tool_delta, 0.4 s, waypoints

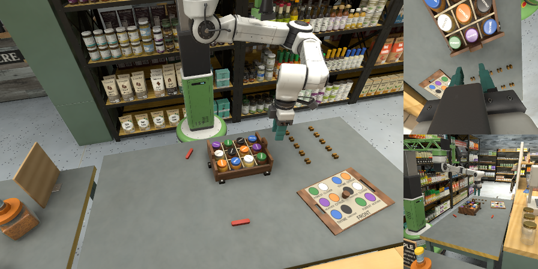R 245 539 601, 0 100 0, 3 0 100, 38. Base. Camera 689, -4 66 75, 100 7 0

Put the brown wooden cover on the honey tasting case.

R386402537500499538500 B500500500
